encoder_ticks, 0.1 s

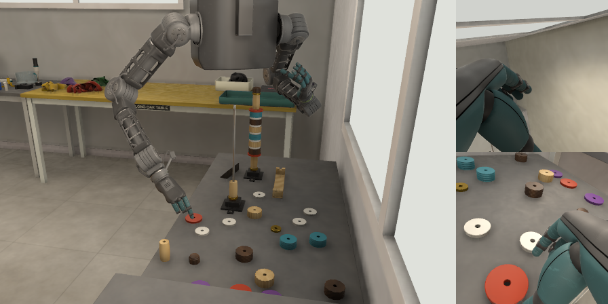R joints -20 43 -14 94 73 -29 -16, 373 -298 45, -7 39 -92, 98 19 0, 47, tips 15 4 125, 15 89 125, 7 44 75, -10 40 66. L joints -52 5 6 134 149 -71 -20, 207 154 492, -18 -76 63, -96 -2 -29, 96, tips 15 12 123, 21 -106 124, 4 -106 125, -13 -107 122. Torso joints 497. Base. Camera 1545 -536 695, -89 30 -34, 31 95 1
1821,2537,1893,3117,2879,1720,1869,47,15,4,125,15,89,125,7,44,75,-10,40,66,1451,2106,2116,3571,3739,1237,1819,96,15,12,123,21,-106,124,4,-106,125,-13,-107,122,497,0,0,2048

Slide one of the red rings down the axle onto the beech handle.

1820,2537,1893,3120,2865,1719,1880,47,15,5,124,15,89,125,7,44,75,-10,40,65,1451,2106,2116,3571,3740,1237,1819,96,15,12,123,21,-106,124,4,-106,125,-13,-107,122,497,0,0,2048
